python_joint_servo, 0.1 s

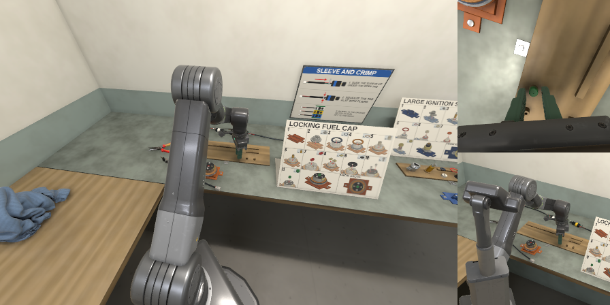R joints 47 51 69 0 60 65, 414 -476 33, 0 0 -100, 93 -38 0, 25. Torso joints 395. Camera -100 -51 643, 61 -43 -67, -58 -82 0
arm.servo_j([0.820, 0.894, 1.210, -0.003, 1.039, 1.138])
arm.gripper.move(0.025)
torso.move(0.395)

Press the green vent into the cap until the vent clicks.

arm.servo_j([0.820, 0.898, 1.210, -0.003, 1.034, 1.138])
